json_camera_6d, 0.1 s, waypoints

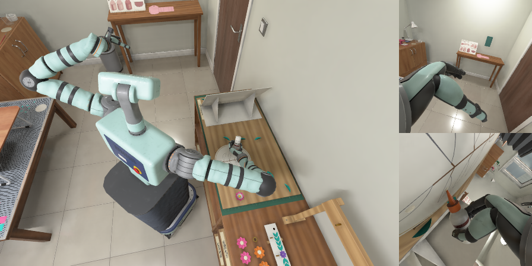R 235 65 1157, 34 -65 68, -94 -24 24, 28, tips 13 16 104, 18 56 105, 3 58 105. L -385 -455 926, 60 -14 79, 67 63 -40, 81, tips 13 10 103, 18 -89 104, 3 -89 105. Base. Camera 1065, 1 -55 -83
{"right": {"position": [0.235, 0.065, 1.157], "rotation": [-0.001, 0.723, 0.691, -0.941, -0.235, 0.244], "gripper": 0.028, "thumb": [0.013, 0.016, 0.104], "index": [0.018, 0.056, 0.105], "middle": [0.003, 0.058, 0.105]}, "left": {"position": [-0.385, -0.455, 0.926], "rotation": [0.439, -0.767, -0.468, 0.669, 0.626, -0.400], "gripper": 0.081, "thumb": [0.013, 0.010, 0.103], "index": [0.018, -0.089, 0.104], "middle": [0.003, -0.089, 0.105]}, "base": [0.000, 0.000, 0.000]}

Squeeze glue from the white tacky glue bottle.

{"right": {"position": [0.231, 0.064, 1.152], "rotation": [0.005, 0.721, 0.693, -0.942, -0.229, 0.246], "gripper": 0.014, "thumb": [0.013, 0.028, 0.102], "index": [0.018, 0.048, 0.103], "middle": [0.004, 0.055, 0.104]}, "left": {"position": [-0.386, -0.454, 0.925], "rotation": [0.440, -0.767, -0.467, 0.669, 0.627, -0.399], "gripper": 0.081, "thumb": [0.013, 0.010, 0.103], "index": [0.018, -0.089, 0.104], "middle": [0.003, -0.089, 0.105]}, "base": [0.000, 0.000, 0.000]}
